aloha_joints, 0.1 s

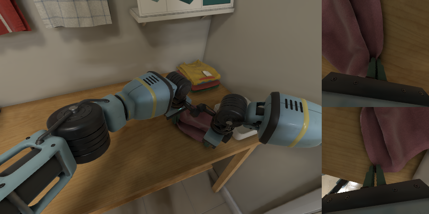R joints 101 42 -91 105 -109 74 11, 507 -180 15, 13 7 -99, 79 -60 6, 8. L joints 103 -11 -89 38 75 -76 -98, 617 -62 17, 12 -4 -99, -52 85 -10, 3. Torso joints 412. Base. Head 0 45. Camera 191 0 521, 71 0 -71, 0 -100 0
[1.791, -0.195, -1.546, 0.660, 1.306, -1.324, -1.711, 0.02, 1.757, 0.738, -1.596, 1.824, -1.907, 1.298, 0.201, 0.07, 0.412, 0.000, 0.000, 0.000, -0.001, 0.784]

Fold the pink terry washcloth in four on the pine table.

[1.790, -0.204, -1.546, 0.645, 1.306, -1.322, -1.718, 0.01, 1.756, 0.738, -1.597, 1.818, -1.907, 1.295, 0.196, 0.07, 0.412, 0.000, 0.000, 0.000, -0.001, 0.783]
